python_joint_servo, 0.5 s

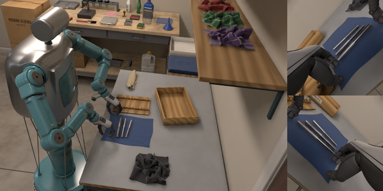R joints 39 36 -80 120 2 -82 79, 372 -98 837, 2 0 -100, 100 7 2, 32, tips 15 24 125, 21 70 125, 4 70 126. L joints 51 36 -93 120 6 -81 89, 374 101 838, 1 0 -100, -100 6 -1, 32, tips 15 -24 124, 21 -71 126, 4 -70 125. Torso joints 365. Base. Camera 673 -1177 1960, -7 80 -59, 99 13 6
right.servo_j([0.678, 0.620, -1.405, 2.095, 0.036, -1.426, 1.376])
right.gripper.move(0.032)
right.move_thumb(0.015, 0.024, 0.125)
right.move_index(0.021, 0.070, 0.125)
right.move_middle(0.004, 0.070, 0.126)
left.servo_j([0.886, 0.636, -1.628, 2.097, 0.110, -1.415, 1.554])
left.gripper.move(0.032)
left.move_thumb(0.015, -0.024, 0.124)
left.move_index(0.021, -0.071, 0.126)
left.move_middle(0.004, -0.070, 0.125)
torso.move(0.365)
base.move(0.000, 0.000, 0.000)

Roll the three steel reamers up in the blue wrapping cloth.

right.servo_j([0.659, 0.608, -1.413, 2.049, 0.011, -1.388, 1.384])
right.move_thumb(0.016, 0.024, 0.125)
right.move_middle(0.004, 0.071, 0.126)
left.servo_j([0.859, 0.624, -1.638, 2.052, 0.078, -1.384, 1.563])
left.move_thumb(0.015, -0.023, 0.124)
